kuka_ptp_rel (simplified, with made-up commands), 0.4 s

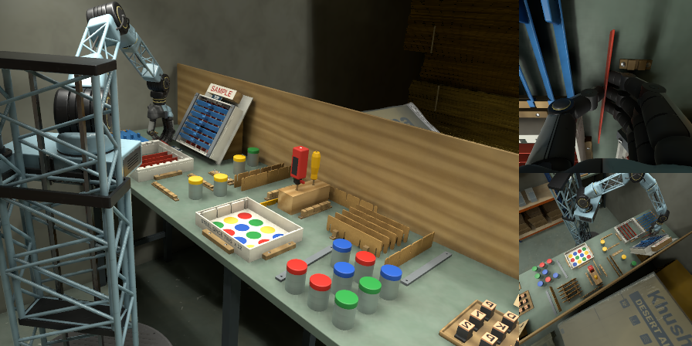R joints -16 59 -21 76 23 48 34, 870 48 27, 2 -2 -100, 71 -70 2, 0, tips 0 -13 175, 30 11 178, 0 9 178, -30 7 178. Torso joints 564. Base. Camera -1079 -597 672, 93 7 -37, 10 -99 6

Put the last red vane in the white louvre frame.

PTP_REL {A1 -0.35, A2 -0.90, A3 -0.59, A4 0.23, A5 0.13, A6 0.80, A7 -0.12}
SET_index({index_x 0.0, index_y -0.9, index_z -1.0})
SET_ring({ring_x 0.0, ring_y -1.1, ring_z -0.5})
